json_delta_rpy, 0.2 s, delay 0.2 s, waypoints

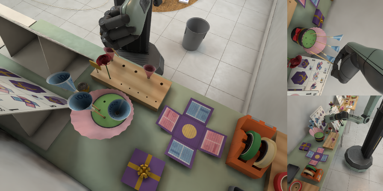R 625 23 1060, 29 -87 -41, 94 33 -4, 0, tips 22 46 128, 25 63 130, 8 53 78, -13 51 69. Camera 944 165 1369, -46 -2 -89, -11 99 4

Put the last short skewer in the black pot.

{"arm": {"position": {"x": 33.2, "y": -26.3, "z": -40.0}, "rotation": {"roll": -3.9, "pitch": -15.8, "yaw": 3.4}, "grip": 0.01, "thumb": {"thumb_x": 0.6, "thumb_y": 2.4, "thumb_z": -1.1}, "index": {"index_x": 0.8, "index_y": -2.6, "index_z": -1.7}, "middle": {"middle_x": 0.0, "middle_y": 0.1, "middle_z": 0.0}, "ring": {"ring_x": 0.0, "ring_y": -0.8, "ring_z": 0.6}}}
